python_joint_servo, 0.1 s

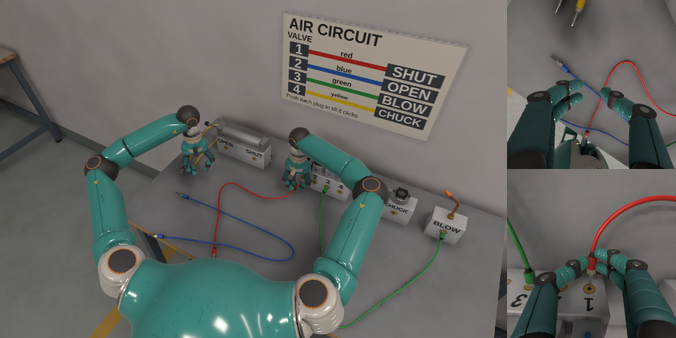R joints 113 52 -83 77 100 -86 -28, 589 -147 54, -1 0 -100, 21 98 0, 7, tips 0 -12 145, 12 12 147, -12 12 147. L joints 109 63 -63 90 -82 102 -13, 540 199 143, 0 0 -100, 40 -91 0, 25, tips 0 21 146, 12 -20 147, -12 -20 147. Torso joints 414. Base. Camera -239 -180 1015, 67 16 -72, 19 -98 -4
right.servo_j([1.969, 0.903, -1.441, 1.344, 1.742, -1.507, -0.496])
right.gripper.move(0.007)
right.move_thumb(0.000, -0.012, 0.145)
right.move_index(0.012, 0.012, 0.147)
right.move_middle(-0.012, 0.012, 0.147)
left.servo_j([1.899, 1.105, -1.106, 1.576, -1.429, 1.782, -0.230])
left.gripper.move(0.025)
left.move_thumb(0.000, 0.021, 0.146)
left.move_index(0.012, -0.020, 0.147)
left.move_middle(-0.012, -0.020, 0.147)
torso.move(0.414)
base.move(0.000, 0.000, 0.000)

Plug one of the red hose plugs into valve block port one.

right.servo_j([1.966, 0.887, -1.438, 1.292, 1.739, -1.512, -0.533])
right.gripper.move(0.000)
right.move_thumb(0.000, 0.013, 0.132)
right.move_index(0.012, -0.009, 0.137)
right.move_middle(-0.012, -0.008, 0.137)
left.move_thumb(0.000, 0.022, 0.146)
